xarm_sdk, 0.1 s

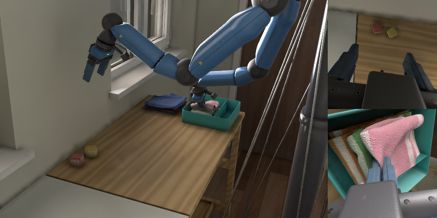R 474 -386 99, 3 -60 -80, 3 -80 60, 8. L 686 298 412, 38 0 -93, 1 -100 0, 84. Base. Camera -154 1469 875, 39 -84 -39, -90 -43 4
right.set_servo_cartesian([473.7, -385.7, 98.5, 142.9, -0.1, 2.4])
right.set_gripper_position(68)
left.set_servo_cartesian([686.2, 297.5, 411.9, 179.9, -22.2, 0.5])
left.set_gripper_position(758)
base.move(0.0, 0.0, 0.0)

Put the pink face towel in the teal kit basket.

right.set_servo_cartesian([473.0, -372.8, 93.3, 144.6, 0.0, 2.4])
right.set_gripper_position(58)
left.set_servo_cartesian([686.1, 297.6, 411.9, 179.9, -22.2, 0.5])
base.move(0.0, 0.2, 0.0)
